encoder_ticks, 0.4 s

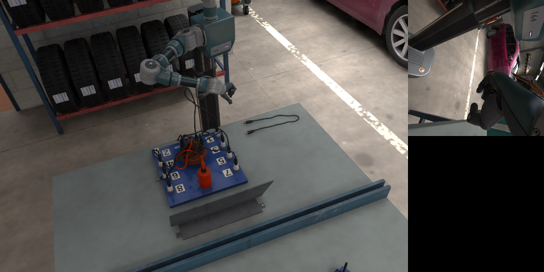R joints 94 62 -113 122 -49 52 57, 354 -72 79, 25 45 -86, -85 52 3, 14, tips 17 27 106, 17 67 108, 6 44 74, -10 40 66, -22 40 59. Torso joints 730. Base. Camera 1709 -874 1283, -67 30 -68, 48 87 -9
3116,2752,757,3435,1487,2635,2698,14,17,27,106,17,67,108,6,44,74,-10,40,66,-22,40,59,730,0,0,2048

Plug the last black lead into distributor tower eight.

3179,2567,715,3327,1472,2744,2841,14,17,26,106,17,67,108,6,44,74,-10,40,66,-21,39,59,735,0,0,2048
